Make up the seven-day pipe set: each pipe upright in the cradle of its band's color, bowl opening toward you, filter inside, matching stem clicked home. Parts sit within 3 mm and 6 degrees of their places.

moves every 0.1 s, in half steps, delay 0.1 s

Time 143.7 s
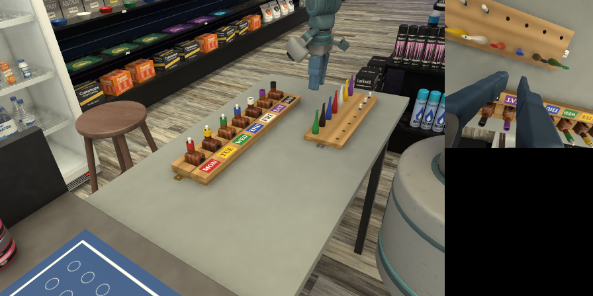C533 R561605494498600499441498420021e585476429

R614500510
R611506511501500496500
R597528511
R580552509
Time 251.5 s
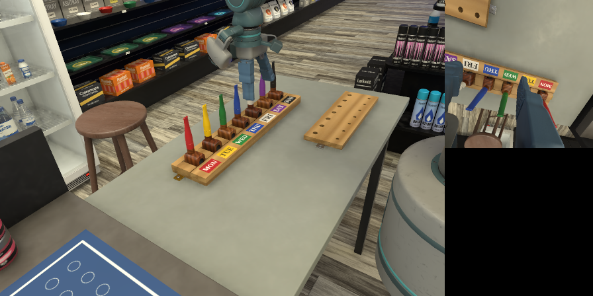C533 R504590451500600498441498420090e563469403

hold
hold
hold
hold
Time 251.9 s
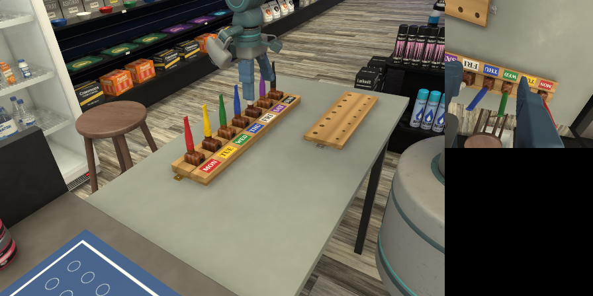C533 R504590451500600498441498420090e563469403

done
